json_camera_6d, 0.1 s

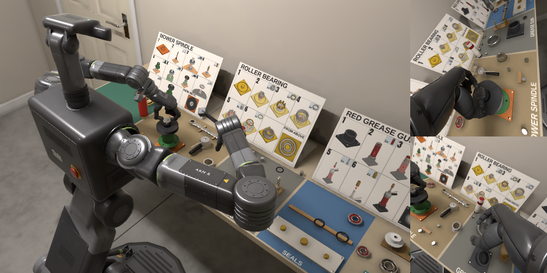R 59 27 1273, -28 60 75, 53 -56 64, 19, tips 15 23 124, 15 71 125, 6 43 74, -10 40 66, -22 39 60. L -150 -64 1477, 1 76 65, -100 -1 3, 18, tips 16 -21 107, 18 -62 108, 6 -45 63, -10 -43 56, -22 -42 51. Base. Camera 1054, 0 -76 -65
{"right": {"position": [0.059, 0.027, 1.273], "rotation": [-0.800, -0.579, 0.156, 0.527, -0.557, 0.642], "gripper": 0.019, "thumb": [0.015, 0.023, 0.124], "index": [0.015, 0.071, 0.125], "middle": [0.006, 0.043, 0.074], "ring": [-0.010, 0.040, 0.066], "little": [-0.022, 0.039, 0.060]}, "left": {"position": [-0.150, -0.064, 1.477], "rotation": [-0.036, 0.650, -0.759, -0.999, -0.014, 0.035], "gripper": 0.018, "thumb": [0.016, -0.021, 0.107], "index": [0.018, -0.062, 0.108], "middle": [0.006, -0.045, 0.063], "ring": [-0.010, -0.043, 0.056], "little": [-0.022, -0.042, 0.051]}, "base": [0.000, 0.000, 0.000]}

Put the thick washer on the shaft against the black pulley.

{"right": {"position": [0.059, 0.027, 1.273], "rotation": [-0.800, -0.579, 0.156, 0.527, -0.557, 0.642], "gripper": 0.019, "thumb": [0.015, 0.023, 0.124], "index": [0.015, 0.071, 0.125], "middle": [0.006, 0.043, 0.074], "ring": [-0.010, 0.040, 0.066], "little": [-0.021, 0.040, 0.059]}, "left": {"position": [-0.150, -0.060, 1.480], "rotation": [-0.036, 0.650, -0.759, -0.999, -0.014, 0.035], "gripper": 0.003, "thumb": [0.015, -0.024, 0.105], "index": [0.019, -0.055, 0.105], "middle": [0.006, -0.045, 0.062], "ring": [-0.010, -0.043, 0.056], "little": [-0.022, -0.042, 0.051]}, "base": [0.000, 0.000, 0.000]}
